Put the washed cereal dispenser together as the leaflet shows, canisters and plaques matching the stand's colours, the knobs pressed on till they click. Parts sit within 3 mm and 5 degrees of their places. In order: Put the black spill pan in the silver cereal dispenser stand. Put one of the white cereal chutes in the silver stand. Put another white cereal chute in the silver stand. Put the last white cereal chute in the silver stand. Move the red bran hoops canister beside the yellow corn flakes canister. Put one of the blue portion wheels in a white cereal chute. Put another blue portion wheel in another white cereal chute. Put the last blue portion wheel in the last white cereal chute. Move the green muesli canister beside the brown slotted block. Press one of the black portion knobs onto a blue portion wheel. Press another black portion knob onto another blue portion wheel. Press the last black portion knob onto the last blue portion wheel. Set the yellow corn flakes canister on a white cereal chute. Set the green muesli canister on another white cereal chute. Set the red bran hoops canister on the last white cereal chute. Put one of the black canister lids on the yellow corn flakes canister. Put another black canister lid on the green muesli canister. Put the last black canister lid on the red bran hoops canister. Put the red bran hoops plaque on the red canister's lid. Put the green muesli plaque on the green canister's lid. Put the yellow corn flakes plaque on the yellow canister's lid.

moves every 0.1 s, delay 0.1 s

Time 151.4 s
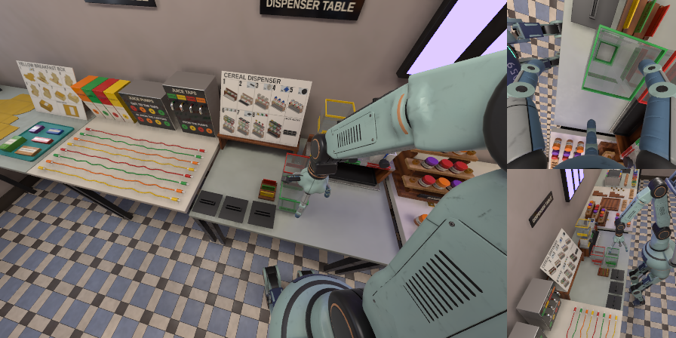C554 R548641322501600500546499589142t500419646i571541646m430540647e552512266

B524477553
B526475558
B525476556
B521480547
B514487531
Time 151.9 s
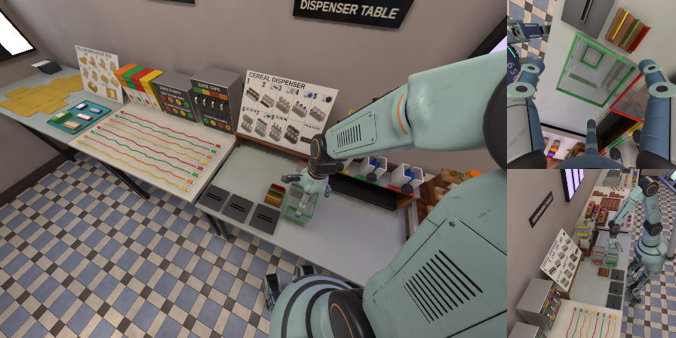C554 R548642321500600500546500589142t500419646i571541646m430540647e550512264

B505495513
R498499498500500500500
hold
hold
hold
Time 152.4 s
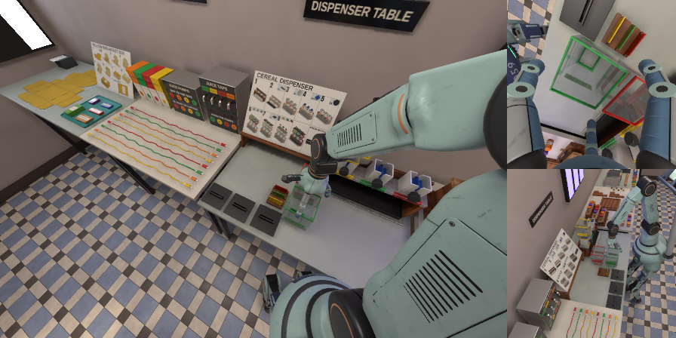C554 R548641322500600500546500589142t500419646i571541646m430540647e552512266

hold
hold
R501504499
R502510498500501500500
R502516498
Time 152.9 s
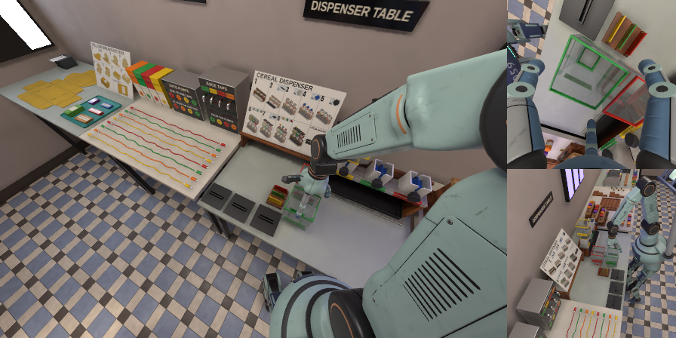C554 R548643321500600500546500589142t500419646i571541646m430540647e551512267

R502519499
R501517499
R500512500501500500500
R500506500
hold
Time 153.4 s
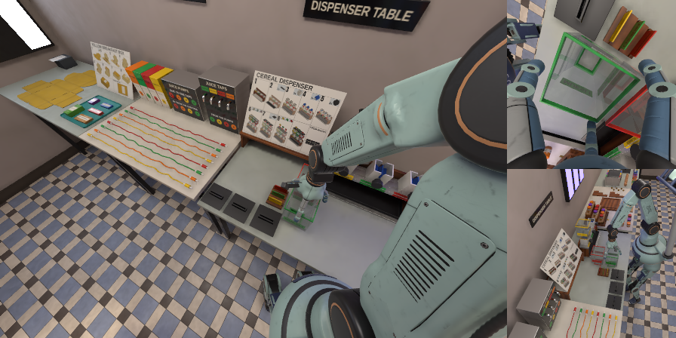C554 R549651321500600500547500588142t500419646i571541646m430540647e551515273

hold
R500501500t500506500i495497500m504498499
Rm504498499
R500501500t500505500i495497500m504498500
R500501500t500503500i495497500m504497500
R500501500i495497500m505497500
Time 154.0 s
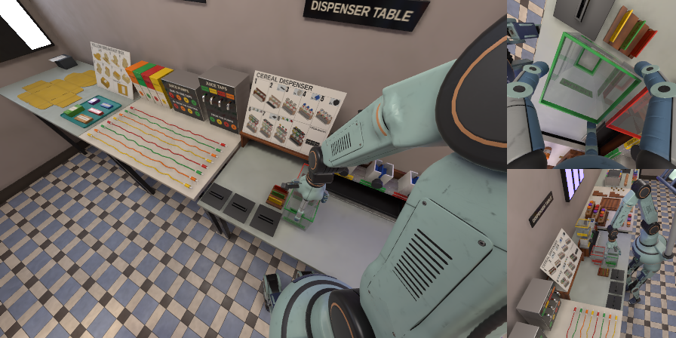C554 R549652321500600501547499588135t500425647i565538646m434538646e551515274

R500501500t500502500i496497500
R500501500t500503500i499500500m501500500
R500501500t500503500
R500501500i500501500
Rt500502501i492496502m508496502
Rt500507502i486492502m515492502
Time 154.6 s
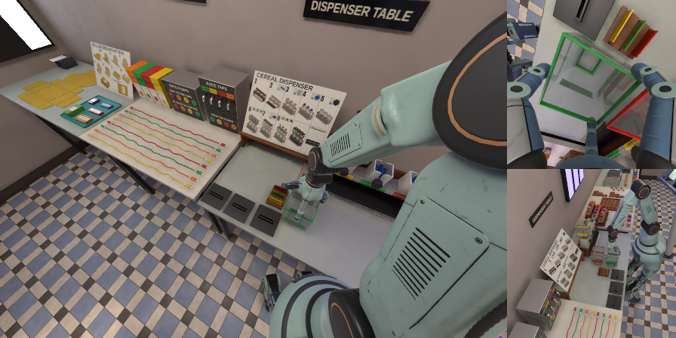C554 R549652321500600501547499588127t500429647i562536646m437536646e551516275

Rt500511502i482489502m519489502
R500499500m518491502
R500492500500501501500i483492502
R500483500m517492502
R501473500
R500464501
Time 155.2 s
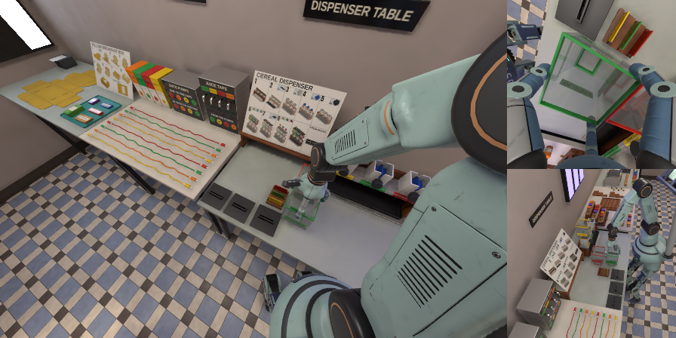C554 R549647321499600501548500588123t500430647i560534647m439534647e551514271

R500459501
R501458500
R504457501499500500500
R507458501
R513461501499497500500
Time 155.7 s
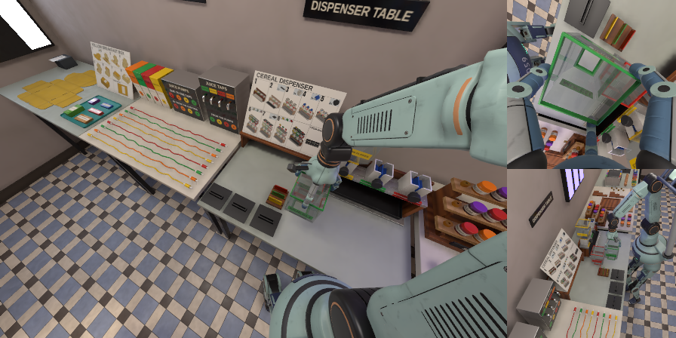C554 R550624321499600500548500588123t500430647i560534647m439534647e552509253

R520464500500492500500
R526469500500486500500
R531474501500481500500
R535478502500476499500
R537481501500473499500
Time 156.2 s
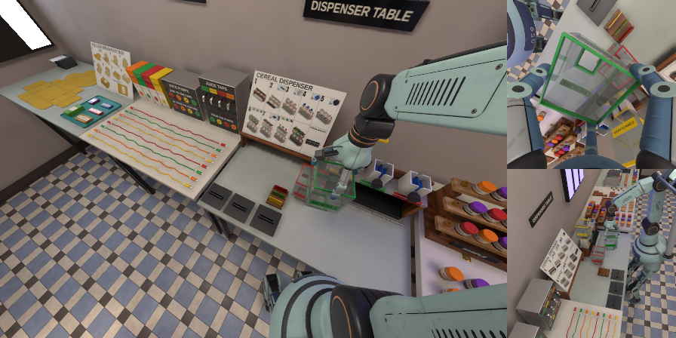C554 R564607321499600501524500597123t500430647i560534647m439534647e552508243

R538482501499473500500
R539482501499472500500
R539483502500472499500
R539483501500472499500
R539482501500472499500
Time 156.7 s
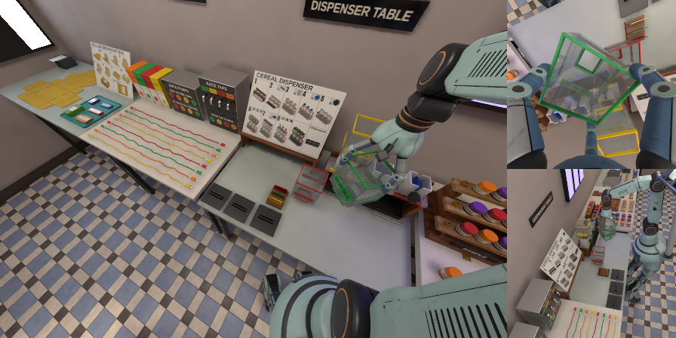C554 R585597322499600500472500596123t500430647i560534647m439534647e551508246

R538482502500472499500
R538483503500472500500
R539484505500472500500
R538487510500473499500i482493502
R536489516500476499500
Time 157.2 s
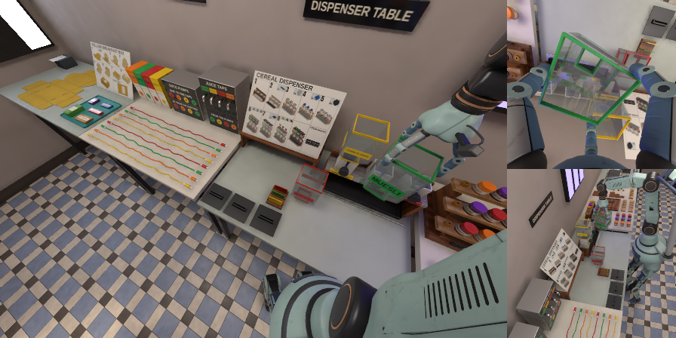C554 R606588323499600500427499568123t500430647i560534647m439534647e556509254

R533493523500482500500
R529498527500488500500
R526502532500494499500
R523504535
R520506536
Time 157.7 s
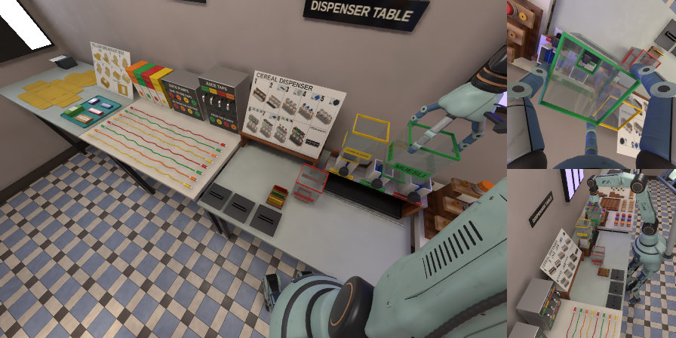C554 R623586338499600499412500547123t500430647i560534647m439534647e569515269

R519506535
R514504528
R509503519
R505501509
hold
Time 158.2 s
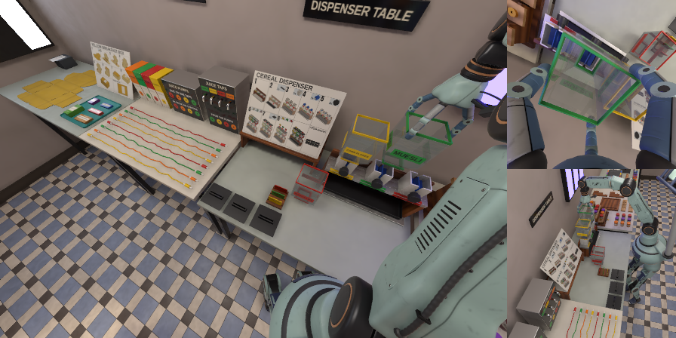C554 R631589353499600499412500548123t500430647i560534647m439534647e579524283

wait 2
Rm518493502
hold
R499500500
R499503500501499499500
R499507500502498499500
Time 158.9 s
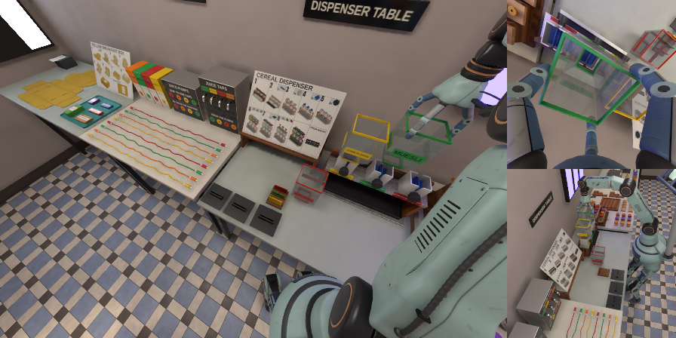C554 R631589353500600499412500548123t500430647i560534647m439535647e580525283

R499513499
R500518499
R500520500
R500520501
R500517500
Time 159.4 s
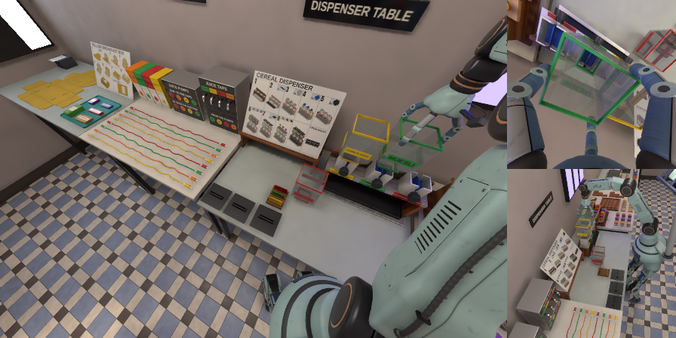C554 R631597353500600501411500546123t500430647i560534647m440535647e579524283

R500512499
R500508499
hold
hold
hold
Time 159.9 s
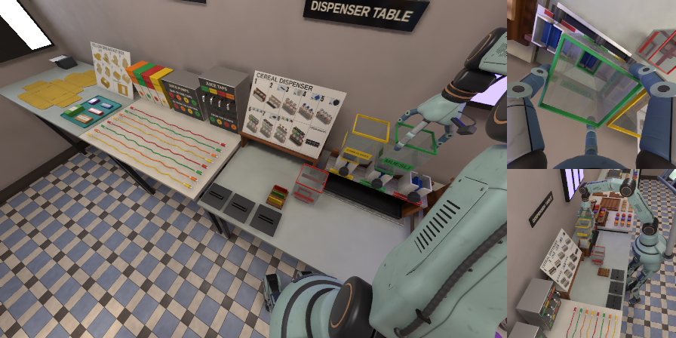C554 R631601353501600502411500546122t500432647i560533647m439534647e580525284

R499500500i481494502m520493502
R499495500
R499491500
R500486500
R500485500
R500486500
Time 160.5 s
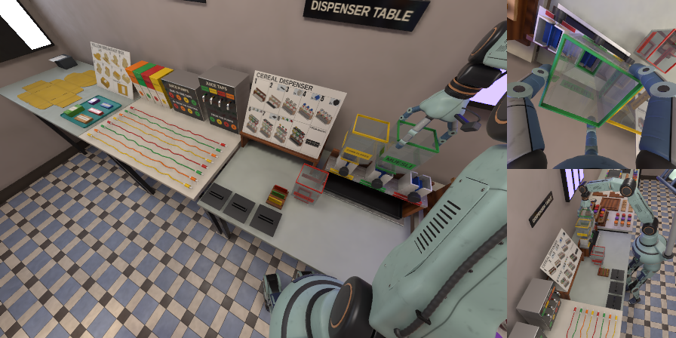C554 R631598353500600501411500546122t500432648i560534647m439535647e579524283

R500486500
R500485500499500500500
R501485500499501500500
R501488500499501501500
R501493499499501501500
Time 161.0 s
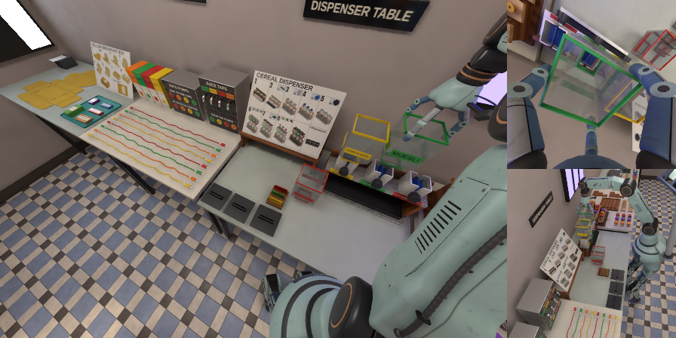C554 R631590353500600500412500547122t500432648i560534647m439535647e579524283

R500497500
hold
hold
Rt500506501i480495502m519494502
hold
R500501500
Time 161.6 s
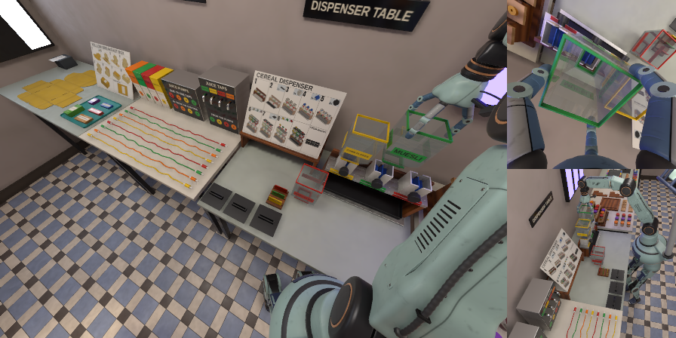C554 R631588353499600500412500548122t500432648i560534647m439535647e580525283

R501505499501499499500
R501510499502499498500
R501514499
R500518499
R500521500
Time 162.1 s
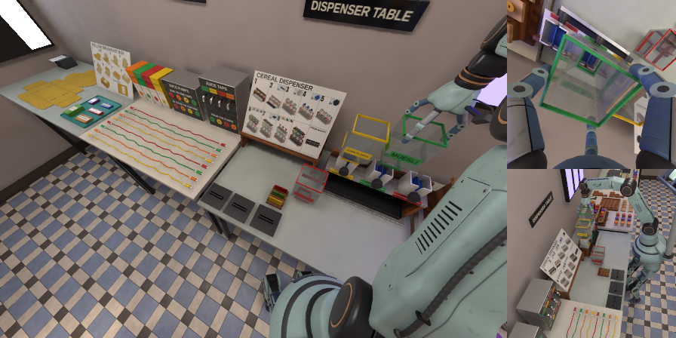C554 R632594353501600501412500547122t500432648i560534647m439535647e579524283

R500520500
R500517500
R500513500
R500507500
Ri481495501m520494502
